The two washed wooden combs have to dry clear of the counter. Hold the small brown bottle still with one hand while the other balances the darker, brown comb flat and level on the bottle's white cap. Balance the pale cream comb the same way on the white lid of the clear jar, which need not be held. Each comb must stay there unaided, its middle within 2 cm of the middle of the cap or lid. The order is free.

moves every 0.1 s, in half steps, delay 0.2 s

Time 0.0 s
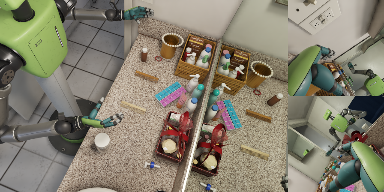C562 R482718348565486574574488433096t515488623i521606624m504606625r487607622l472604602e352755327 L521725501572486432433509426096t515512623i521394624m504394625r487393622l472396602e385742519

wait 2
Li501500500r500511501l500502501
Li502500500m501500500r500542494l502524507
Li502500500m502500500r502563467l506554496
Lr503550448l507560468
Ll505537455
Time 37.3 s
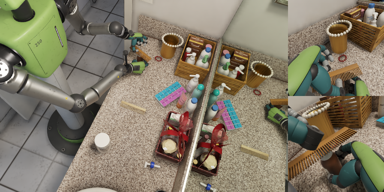C562 R517784465507559580600500491035t515520624i523570625m506570625r490543556l478542551e437740363 L517755466536588469431502427031t516485607i516421608m506456574r490459566l478461560e422758505

Rt502511498i500494499m500495499
Rt500502500i500499500m500499500
Rt500499500i500501500m500501500
Rt500499500i500502500m500501500
Rt500498500i500502500m500502500
Rt500498500i500502500m500503500
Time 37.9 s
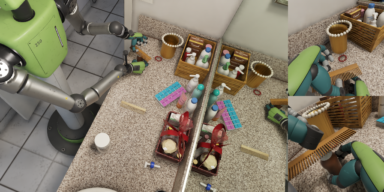C562 R517784465507559580600500491040t515518624i524572625m506572625r490543556l478542551e437740363 L518755466536588469431502427031t516485607i516421608m506456574r490459566l478461560e422758505

Rt500493500i500508500m500508500r500498502l500499502
Rt500489500i500513500m500513500r500499504l500499503
Rt500490500i500513500m500513500r500498507l501498505
Rm500508500l501499503
Rr500500504l501498503
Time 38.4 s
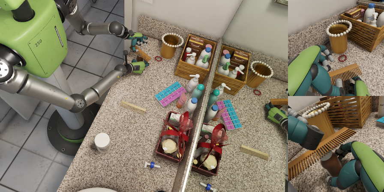C562 R517784465507559580600500491062t515508624i524585626m506585625r490541560l478541554e437740363 L517755466536588469431502427031t516485607i516421608m506456574r490459566l478461560e422758505

Rr500500502l501499503
R498500495r500500502
R498498483r500500502l500500502 L501496498
R497496464r500500502 L499492497e506498506
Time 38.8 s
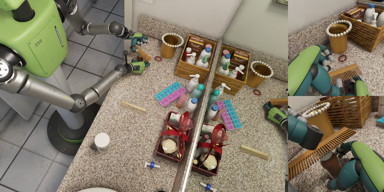C562 R517784464507559580600500491068t515505624i524588626m506588625r490541564l479539558e437740362 L517755466536588469431502427031t516485607i516421608m506456574r490459566l478461560e422758505

R495494447r500499501 L498492495498500499500
R492494434500502500500 L495496488
R488488430500504500500 L493502480498498499500
R485486428500506500500e478502431 L490506476499496497500
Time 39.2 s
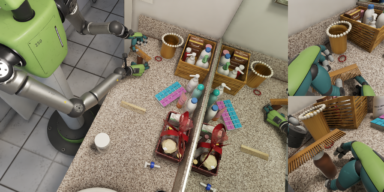C562 R516783455508559580600500491068t515505624i524588625m506588625r490540566l479539559e435741352 L517754465536588468432501427031t516485607i516421608m506456574r490459566l478461560e423758505

R482482429499510502500 L488508471499494497500
R477478428499514502500 L486508467499494497500
R471474423499516502500 L485510465499494497500
R467470414500520500500e443512437 L483514464498494499500e493510476
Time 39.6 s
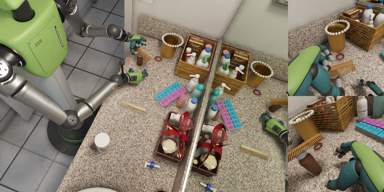C562 R513779439513560579599500484068t515505624i524588625m506588625r490540566l479539559e428743337 L515755459539587469434502425031t516485607i516421608m506456574r490459566l478461560e422760500

R467468409500522500500 L483516461498494499500e492510473
R466468408499522502500 L483514461497492496500e489510469
R465468410499522502500 L484514459497492496500
R466466408499522502500 L484516459499494497500
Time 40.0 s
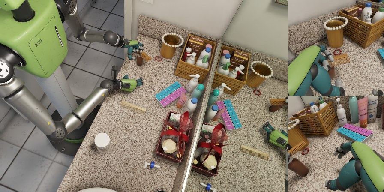C562 R506772420525560576595500469068t515505624i524588625m506588625r490540566l479539559e415745323 L511758451542586470438502422031t516485607i516421608m506456574r490459566l478461560e419763494

R466468408499522502500 L484514459499494497500
R466468408499522502500e445484447 L484514459496494498500e494506474
R467466407499522502500e447478446 L484514459496494498500e507502488
R468466408499522502500e444478451 L483516461499492497500e512502491
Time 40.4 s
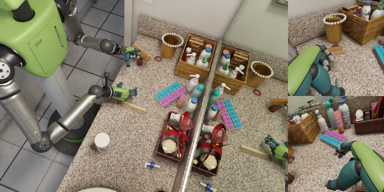C562 R499765399537561570588501453068t515505624i524588625m506588625r490540566l479539559e402744311 L508761442545584471442503418031t516485607i516421608m506456574r490459566l478461560e417765487

R466468408499522502500e443474453 L483516461499492497500e502504480
R466468408499522502500e445470454 L484514459496494498500e491506470
R467468409499522502500e446466457 L484514459496494498500e490506467
R466466408499524502500e445462459 L484516459499494497500
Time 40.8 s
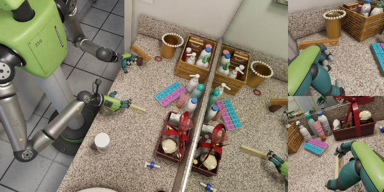C562 R492758378547562562579502438068t515505624i524588625m506588625r490540566l479539559e389738301 L504765434549583472447503415031t516485607i516421608m506456574r490459566l478461560e417765483

R467466407499524502500e442456459 L484516459499492497500
R467468407499522502500e444452460 L484514459497492496500
R466468408499522502500e445446463 L482514458496494498500
R465468410497522501500e446442466 L481516460498494499500
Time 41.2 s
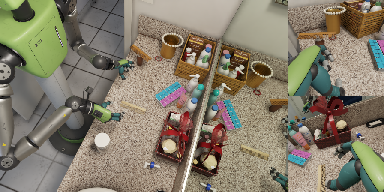C562 R485750357557563552567502425068t515505624i524588625m506588625r490540566l479539559e377728291 L501768425552581474452503412031t516485607i516421608m506456574r490459566l478461560e415766475

R467466409497522501500e447438469 L483516461499494497500
R468466408499522502500e446432473 L484514459497494496500
R467468409499524502500e447428476 L484514459496492498500
R467468409499524502500 L483514461498492499500e511500476
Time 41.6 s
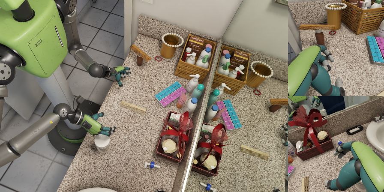C562 R477742336564564541553501415068t515505624i524588625m506588625r490540566l479539559e364714284 L497771416555579475456503410031t516485607i516421608m506456574r490459566l478461560e413766468

R467466407499522502500 L483514461499494497500e522500485
R466466408499522502500 L486514463497494496500e518500485
R466466408499524502500 L487512466e519500483
R469468410499522502500 L487510470498496499500e523500487
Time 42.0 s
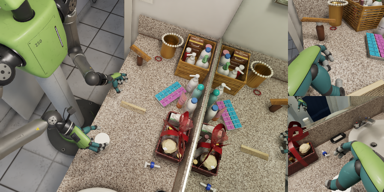C562 R470735315570566529537501407068t515505624i524588625m506588625r490540566l479539559e353696281 L494774407559578477461502408031t516485607i516421608m506456574r490459566l478461560e416766463

R468466408497522501500 L489510474498496499500e523500487
R468468412497522501500 L489508478498496499500e517498489
R472472421499520502500 L493506483e515498490
R479478438499516502500 L496506486500498500500e515498494
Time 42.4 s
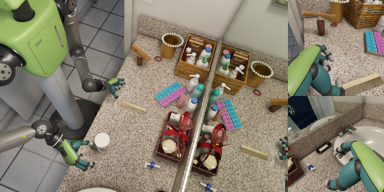C562 R463728295573566516521500402068t515505624i524588625m506588625r490540566l479539559e344678282 L491777401560577478464502407031t516485607i516421608m506456574r490459566l478461560e420766460

R485484456499512502500 L497504489e516498495
R490490472499508502500 L495502493e514500499
L497502496
hold
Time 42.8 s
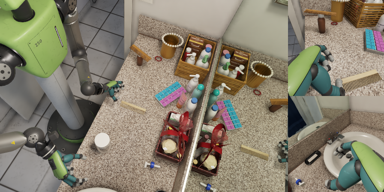C562 R459723282574567508510500400068t515505624i524588625m506588625r490540566l479539559e341671284 L490778398561576479466502406031t516485607i516421608m506456574r490459566l478461560e423766459

R500500500
hold
L504500497
L514506492501500503500
L526514482502500508500e538494484
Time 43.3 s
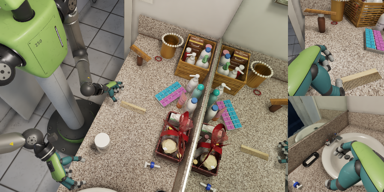C562 R459723281574567507509500400068t515505624i524588625m506588625r490540566l479539559e341671284 L490778398561576479466502406031t516485607i516421608m506456574r490459566l478461560e424766459

L539522471503500511500e571488479
L552526462506502515500e583482473
L556528460505502516500e582476467
L554528463506502515500e575474468
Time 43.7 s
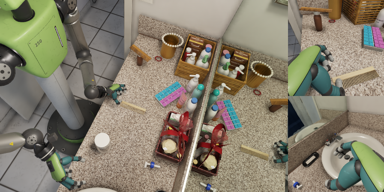C562 R459723281574567507509500400068t515505624i524588625m506588625r490540566l479539559e341671284 L497782393557580481466502406031t516485607i516421608m506456574r490459566l478461560e436764454

L543528471505502512500e560476473
L529526480503500511500e540482481
L515524490501500510500e517490489
L505520496
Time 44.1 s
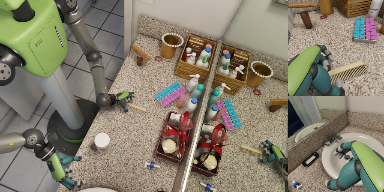C562 R459723281574567507509500400068t515505624i524588625m506588625r490540566l479539559e341671284 L508788387548586484466502406031t516485607i516421608m506456574r490459566l478461560e449759448

L500510500501500503500
hold
L500500500
hold
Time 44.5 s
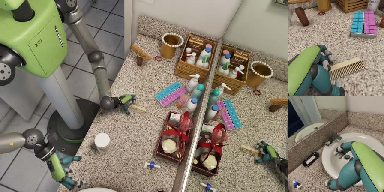C562 R459723281574567507509500400068t515505624i524588625m506588625r490540566l479539559e341671284 L509792386545588485466502406031t516485607i516421608m506456574r490459566l478461560e450758447

L500502500
L504504500
L506506501
L504508500
L504508502
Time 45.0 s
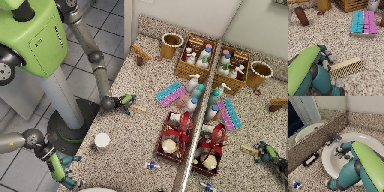C562 R459723281574567507509500400068t515505624i524588625m506588625r490540566l479539559e341671284 L510793386545588485466501406031t516485607i516421608m506456574r490459566l478461560e450758447

L502508501
L500508500
L498508499
L500506500
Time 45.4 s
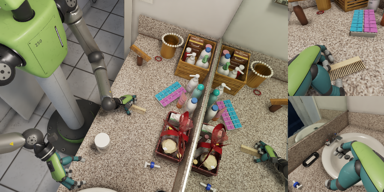C562 R459723281574567507509500400068t515505624i524588625m506588625r490540566l479539559e341671284 L510795386545588485466502406031t516485607i516421608m506456574r490459566l478461560e450758447

L500508500
L500500500r500501500
hold
hold
hold
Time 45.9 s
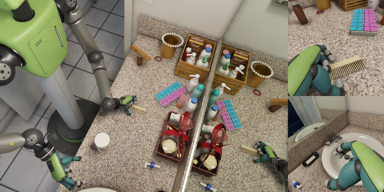C562 R459723281574567507509500400068t515505624i524588625m506588625r490540566l479539559e341671284 L510795386545588485466502406031t516485607i516421608m506456574r490460566l478461560e449758447

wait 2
Lt501496499i501505499
hold
Lt500496499
Lt500496500i500505500
hold
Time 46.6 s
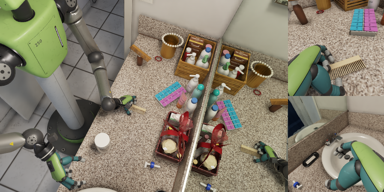C562 R459723281574567507509500400068t515505624i524588625m506588625r490540566l479539559e341671284 L510795386545588485466502406026t517481606i517425607m506456574r490460566l478461560e449758447

Lt500497500i500505500
Lt500501500i500501500
Lt500498499i500503499m500500499r500499499l501500499
Lm500500497r500500498l501499498
Lt501496499i501504499r500500497l501500497
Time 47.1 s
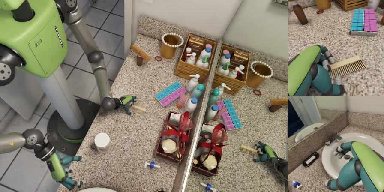C562 R459723281574567507509500400068t515505624i524588625m506588625r490540566l479539559e341671284 L510795386545588485466502406022t516479606i517429607m506456573r490460565l479461559e449758447

Lt501496499i501505499m500500497r500500497
Lt500495499i501506499m500500497r500500497l500500498
L500494500m500500497r500500497l500500498
L500482500500502500500t500494498i501507498m500500497r500500497l500499498
L499472497500504500500t500496498i500505498m500500497r500500497l501499498
